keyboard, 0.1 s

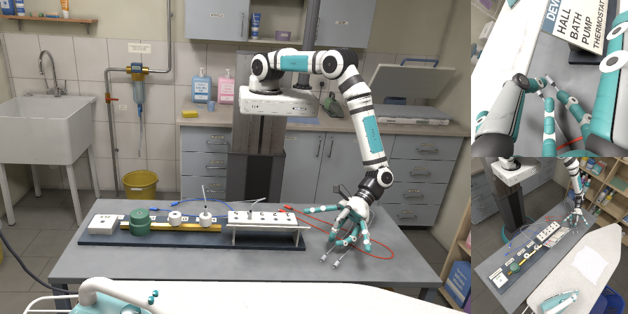R 348 647 882, -61 62 -49, 45 79 42, 26, tips 0 -21 147, 113 -36 129, 12 17 147, -13 17 147, -113 -36 129. Base. Camera 706, 2 40 92, 100 -6 0

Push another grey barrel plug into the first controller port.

> a7 f6 s3 x1
